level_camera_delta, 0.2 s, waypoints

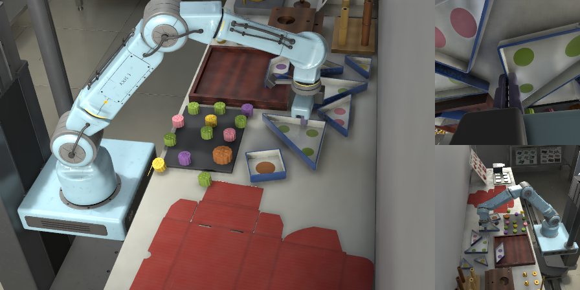R 166 911 1184, 0 100 0, -28 0 -96, 2. Camera 942, -4 64 77, 100 6 0

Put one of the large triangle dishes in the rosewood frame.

R498466505500502500498
